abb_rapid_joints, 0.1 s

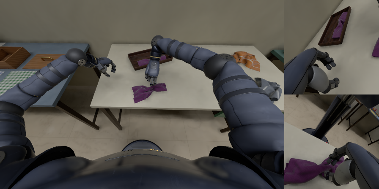R joints 82 14 -92 57 117 -103 -121, 524 -75 927, 0 0 -100, -97 23 0, 20, tips 15 29 125, 24 63 125, 7 65 125, -10 40 66, -21 39 59. L joints 54 54 -54 109 60 -61 19, 566 202 963, 7 -5 -100, -87 49 -9, 29, tips 15 -25 124, 23 -69 125, 6 -69 125, -10 -41 66, -21 -39 60. Torso joints 704. Base. Head 0 57. Camera 120 0 1402, 54 0 -84, 0 -100 0
T_ROB_R: MoveAbsJ [82.4,13.7,-91.6,57.0,116.9,-103.1,-121.1], vmax, fine, tool0;
T_ROB_R: g_MoveTo 20.3;
T_ROB_R: Set_thumb [15.2,28.7,124.6];
T_ROB_R: Set_index [23.6,62.9,125.4];
T_ROB_R: Set_middle [6.6,65.1,125.4];
T_ROB_R: Set_ring [-9.9,39.8,66.4];
T_ROB_R: Set_little [-21.0,39.3,59.3];
T_ROB_L: MoveAbsJ [54.2,54.0,-54.0,108.8,59.8,-61.4,19.0], vmax, fine, tool0;
T_ROB_L: g_MoveTo 29.3;
T_ROB_L: Set_thumb [15.0,-24.9,124.0];
T_ROB_L: Set_index [23.4,-69.2,125.1];
T_ROB_L: Set_middle [6.2,-69.1,125.2];
T_ROB_L: Set_ring [-9.8,-40.7,65.6];
T_ROB_L: Set_little [-21.4,-38.7,59.5];
Set_torso [704.1];
Set_base [0.0,0.0,0.0];
Set_head [0.0,57.3];

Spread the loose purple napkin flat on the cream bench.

T_ROB_R: MoveAbsJ [82.3,16.4,-90.5,59.2,118.7,-100.0,-114.2], vmax, fine, tool0;
T_ROB_R: g_MoveTo 12.4;
T_ROB_R: Set_thumb [15.2,33.6,124.6];
T_ROB_R: Set_index [23.5,59.1,125.1];
T_ROB_R: Set_middle [6.6,60.2,125.4];
T_ROB_R: Set_little [-21.5,39.4,58.6];
T_ROB_L: MoveAbsJ [54.1,54.0,-54.0,108.8,59.8,-61.4,19.0], vmax, fine, tool0;
T_ROB_L: Set_thumb [15.1,-25.1,124.0];
T_ROB_L: Set_index [23.4,-68.4,125.0];
T_ROB_L: Set_middle [6.3,-68.7,125.2];
T_ROB_L: Set_little [-21.0,-38.8,59.3];
Set_base [0.1,0.0,0.0];
